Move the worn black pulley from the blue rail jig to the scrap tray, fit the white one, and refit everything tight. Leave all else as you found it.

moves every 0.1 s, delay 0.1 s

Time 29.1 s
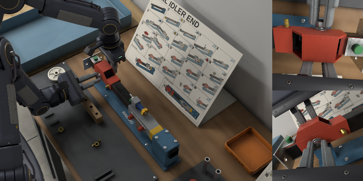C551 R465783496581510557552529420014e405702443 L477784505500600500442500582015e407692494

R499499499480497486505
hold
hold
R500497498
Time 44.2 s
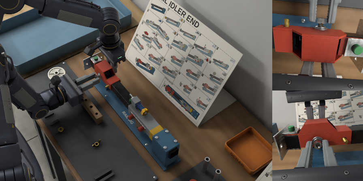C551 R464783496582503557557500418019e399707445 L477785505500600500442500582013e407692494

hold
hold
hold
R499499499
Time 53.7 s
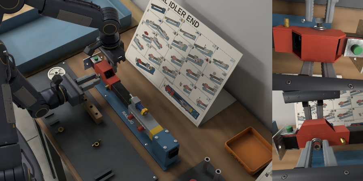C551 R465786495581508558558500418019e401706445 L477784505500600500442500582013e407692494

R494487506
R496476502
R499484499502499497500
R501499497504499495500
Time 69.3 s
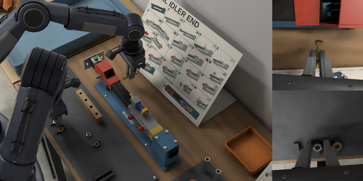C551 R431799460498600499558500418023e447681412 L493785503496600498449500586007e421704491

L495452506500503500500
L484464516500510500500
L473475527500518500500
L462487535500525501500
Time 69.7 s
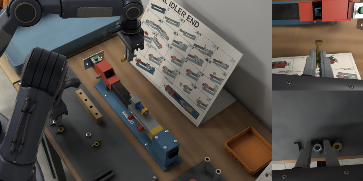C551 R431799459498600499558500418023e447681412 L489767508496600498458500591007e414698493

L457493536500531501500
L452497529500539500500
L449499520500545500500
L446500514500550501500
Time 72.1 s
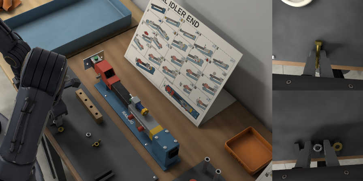C551 R431799460498600499558500418023e447681412 L407801487504600503558500418007e363678500

hold
hold
hold
hold
R500489499 L500492499
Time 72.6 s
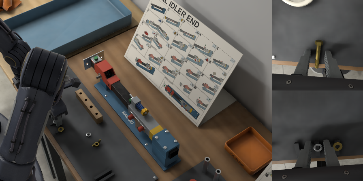C551 R431799460498600499558500418023e447681412 L407801487504600503558500418027e363678500

R502479502502500497509 L499482501500499500500
R511469511509500486500 L499468507500494500500
R520464521517500475500 L502459514500486500500
R526464529523501466500 L510457521499472500500
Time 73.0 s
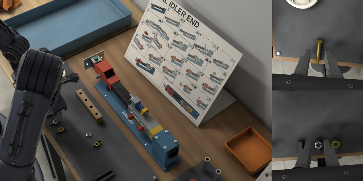C551 R433792462506600504558500418023e443677407 L407794488504600503560500420028e355675495

R530468533526501462500 L518461527498459501500
R528477533526500462500 L521465530497453501500
R524488528524499466500 L520470527498456501500
R521494524522500468500e433526541 L519474523498459501500
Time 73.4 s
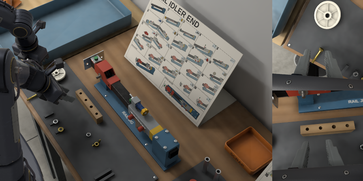C551 R444780474552578535557499418032e417672406 L413778499502600502592499460028e349673489

R523498525523500465500e457541559 L522478522499456500500
R524503529526499461500e482561578 L526481522499450500500
R524507529524498467500e498567574 L529486522500446500500
R525509526518498477500e501561555 L531490520500443500500
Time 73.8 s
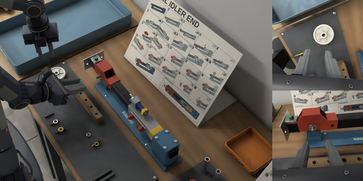C551 R455780487580523555557499418032e399695436 L423768510500600500594500533028e356675494

R525506521511499486500 L532491518500441500500
R523503515 L533492517500441500500
R518501510 L539493515500441500500
R512500506 L545495511500443500500
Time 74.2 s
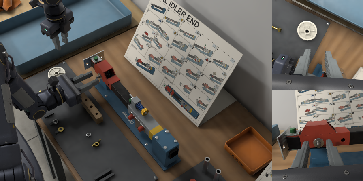C551 R464782495582502558558500418032e400706444 L435765517500600500549500587028e365677498

R506500503 L550497507501445500500
R502499501500500500468 L553498505501446500500
L552501497501454499500
L548505485500466499500
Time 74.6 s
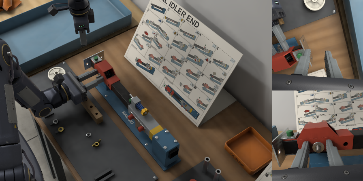C551 R467782497582502558558500418032e402706445 L457763522499600500464500593028e388684500

L543510471500480499500
L537514462500492500500
L530521462
L518528473
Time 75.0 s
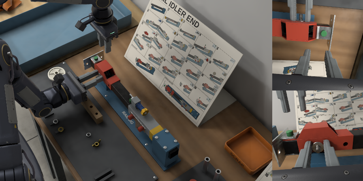C551 R467782497582502558558500418023e402706445 L475768510499600500442500582028e402689496

L508533484
L500532492
L497525496
L497516498500500499472
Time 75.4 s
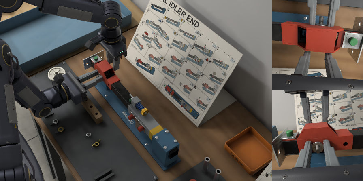C551 R467782497582502558558500418023e402706445 L478781504499600500442500582028e406692496

L498508499
hold
hold
hold
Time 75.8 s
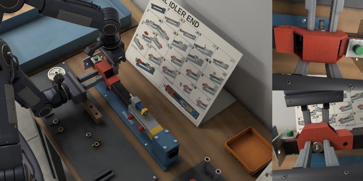C551 R467782497582502558558500418023e402706445 L477785504500600500442500582024e406693496

hold
hold
hold
R497500497
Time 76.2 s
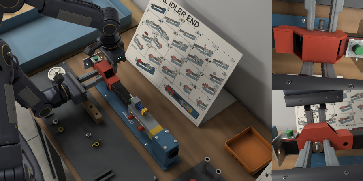C551 R467782497582502558558500418023e402706445 L477785504500600500442500582013e406693496

R494499494 L500500499
R487498490
R482497487499500501500
R475495482494501508500 L502499501
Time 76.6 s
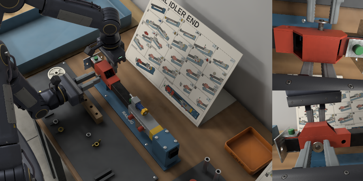C551 R462781494582503558558500418023e400705444 L477785504500600500442500582013e407693496

R471492478488501517500 L506499503
R468491476482501526500e515437443 L512499507
R468492475477500533500e529437432 L516500510501500500500
R466497475475500537500e543448434 L519500512
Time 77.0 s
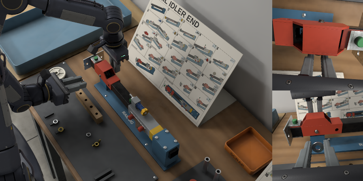C551 R450778485575542551557499418023e405682423 L482785508500600500442500582013e410696497

R466503476475500538500e557467449 L520499513
R465511477474500539500e564485466 L518499512
R464519477473500540500e567500484 L514499510
R463525477474499540500e564512500 L509494506
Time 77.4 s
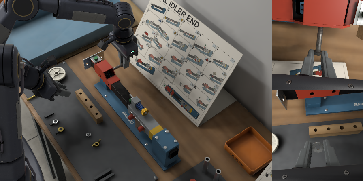C551 R436783475540588526557499418023e429674408 L489785513500600500442500582013e415703497

R465527478476499538500 L503485504
R473529482480500530500 L498472504
R484531489488500519500 L494460505
R493527495495500508500 L488459511
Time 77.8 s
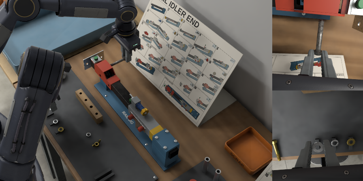C551 R426794468501600500558500418023e447683415 L489775515500600500442500582013e414700497

R497517498 L478468519
R499508499500500500510 L467481526
L456490526e464482516
L448495521
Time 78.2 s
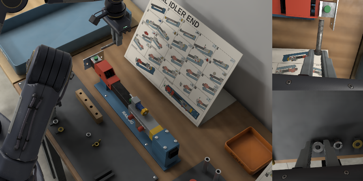C551 R425799468499600499558500418023e448685418 L477765524500600500442500582013e402693501

L444498513
L447499508
L458499504
R500500499 L475499502
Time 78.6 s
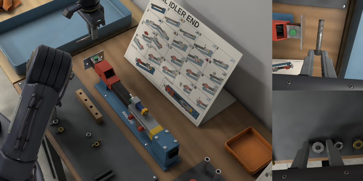C551 R425799468499600499558500418033e448685418 L458765528501600501443500582013e388685502

L489499500
hold
hold
hold
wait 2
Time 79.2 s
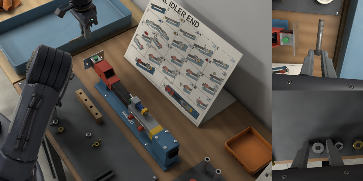C551 R425799468499600499558500418033e448685418 L453765529500600500442500582013e383683502

R500499498
hold
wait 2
R500491499 L490501494
R501481500500502500495 L479503488
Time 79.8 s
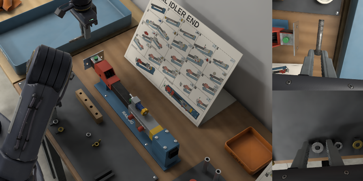C551 R425799468499600499558500418033e448685418 L453765529500600500442500582013e383683502

R507468503500509500500 L465505480
R515461506500517500500 L456506475
R525457511500527500500 L451508472
R533457515500534499500 L449509471
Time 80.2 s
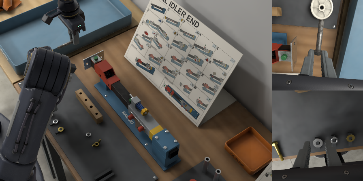C551 R429786470498600499543500410028e448680409 L438768521500600501442500582013e368676496

R536459517500537499500 L454515473
R536460519500539499500 L457522474500500499500
R535468523500542499500 L462532476501500498500
R535477529500546499500 L466539477501500498500
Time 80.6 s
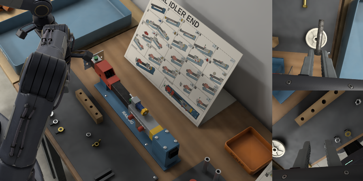C551 R444769478499600500490500400028e447679407 L420776510502600501442500582013e356673490

R533487534500548499500 L472541480501500498500
R532493538500547500500 L477540484501500498500
R527499541500538500500 L486536489501500499500
R522504545500529500500 L494532494
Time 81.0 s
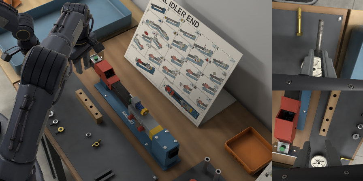C551 R458764492499600500431499428028e446686420 L409793502504600503442500582013e359674492

R514512545500516499500 L499522498
R507518540 L499512499500500500515
R502523525 L499504498
R500524510
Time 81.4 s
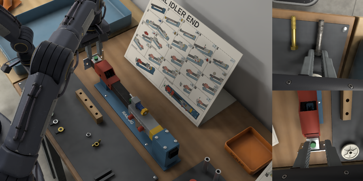C551 R463770510500600499418499443028e446700436 L409801502504600503442500582013e365675495

R501520502
R500513499501500500472
R500505499
hold
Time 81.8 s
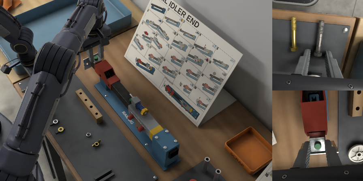C551 R463777512500600500418500443028e447702437 L408801502504600503442500582028e365676495

hold
hold
hold
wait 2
R499494499 L500489499
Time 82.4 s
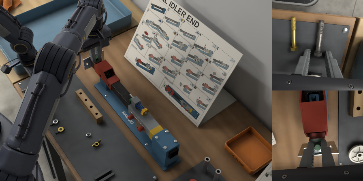C551 R463777512500600500418500443013e447702437 L408801502504600503442500582028e365676495

R499488498 L501478500501501500500
R499475498 L506465504501508500500
R500466499 L514457508500518501540
R500466499 L525453516499530502540
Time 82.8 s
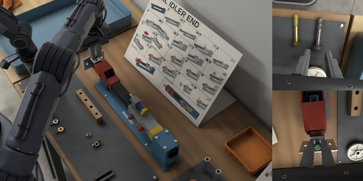C551 R463771512500600500418500443013e446700436 L410791503504600503448499586028e356673490

R499474497 L532456521499539503540
R495486491 L537460524500544503540
R489494482e494481485 L540463524500547503540
R483499470e493471474 L544473522500549502540
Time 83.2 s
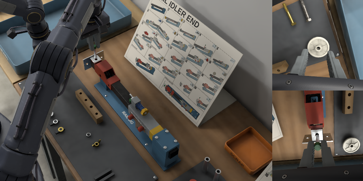C551 R461762510500600500418500442013e444695432 L423773512502600501502499600051e359674493

R482501460 L547485521500550501540
R490507453 L549494519501550501529
R499513448 L550499514501546500500
R506518446 L546503500501532500500
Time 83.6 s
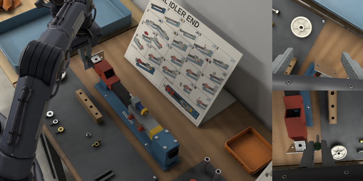C551 R456764494500600500418500443013e444683417 L442767521500600500566500575101e374681503

R508520446 L541508487500518499500
R507522454 L530515481501507499500
R505523466 L521522483
R502522480 L512529489
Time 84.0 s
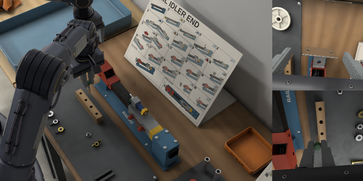C551 R459773474500600500418500442013e446678405 L458772517500600500582500557101e386687505

R501517492 L504532496
R500509498 L499525500
R499503499 L499515499500500500460
L499506498500500500460
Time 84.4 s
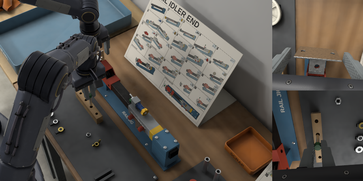C551 R460779471500600500418500442013e447678405 L460783516500600500582500558101e390690507

L500501499500500500460
hold
hold
L499499499500500500460
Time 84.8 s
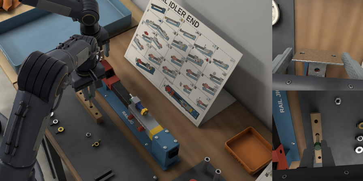C551 R460779470500600500418500443013e447678405 L460784515500600500582500557084e390690507

L499499499500500500490
L499499499500500500490
L499499499500500500490
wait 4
R499502500 L498499502
R499504500 L495499505
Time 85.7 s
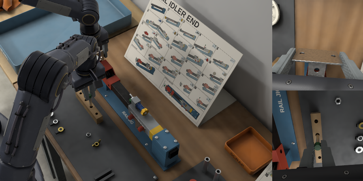C551 R460779470500600500418500443013e447678405 L460784515500600500582500557084e390690507

R499506500 L491499512
R499505499 L487499517
L487499517
L490499512e492502507
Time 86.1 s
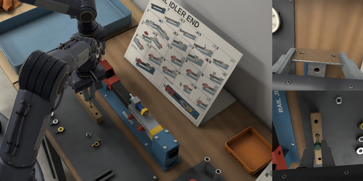C551 R460781471500600500418500442013e447679407 L457784520500600500582500557084e388690508

L495499506
hold
hold
hold
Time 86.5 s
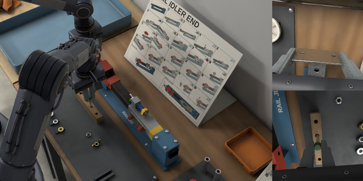C551 R460781471500600500418500443013e447679407 L454784524500600500582500557084e385690510

R500503499 L495505504504500502500
R500507499 L492513510507500504500
R500512499 L491523511508500505500
R500515499 L493527509507500505500
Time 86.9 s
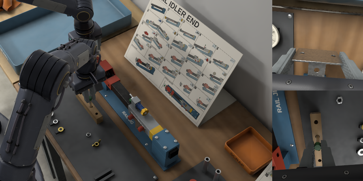C551 R460783471500600500418500442013e448679407 L452788526496600506582500557084e387691510

R499512499 L496522505505500503500
R499508499500500500515 L498515501502500501517
L499507499
hold
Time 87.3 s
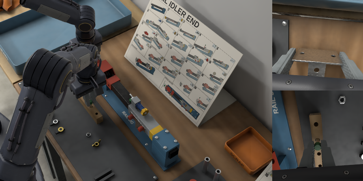C551 R460788471500600500418500443013e449681410 L451797528492599511582500557084e392694510

hold
hold
hold
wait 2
R499490499 L499488499
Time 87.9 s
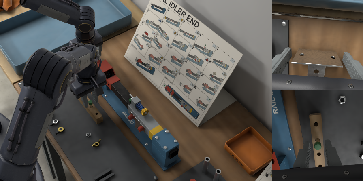C551 R460788471500600500418500443028e449681410 L451797528492599511582500558101e392694511

R500479500 L499476499500499500500
R502467505 L497463497500495500500
R506460513500500500527 L494458496500489499500
R511457525 L487464492500474497500
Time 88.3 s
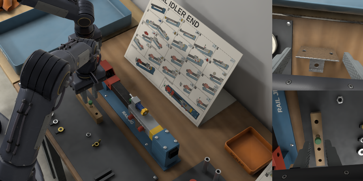C551 R461779472500600500418500443028e448679407 L450787528492599511579500561101e387689507

R515460535 L479476488499459496500
R518471544 L473485484499449495500
R518486547 L471492483499446495478
R515505543 L468501479499445495500
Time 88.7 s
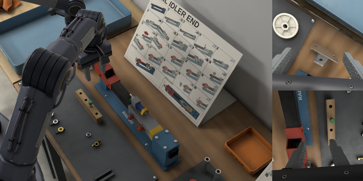C551 R466765485500600500418500442053e448682413 L443778524493600507540497591101e380682503

R511520534 L466510476498447495500
R507530519 L467516475498450495500
R503532507e502513514 L470520477499456496500
R500525500 L481520485499472498500
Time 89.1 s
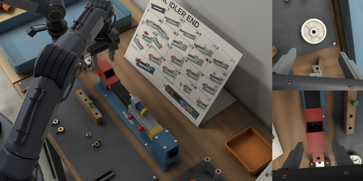C551 R471773500499600499418499443055e451694428 L428782514499600501458499591079e368675495

R500515499501500500460 L491517493500487499500
R500508499501500500460 L497511497
R500502499501500500460 L500503498500499500500
hold
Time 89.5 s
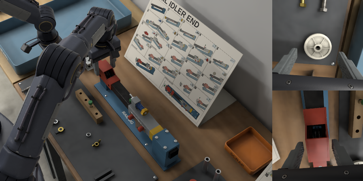C551 R471779500500600500418500442055e451695428 L425788511500600500442500582079e370676495

R499499498500500500460 L500499499
R500499498500500500461
hold
hold
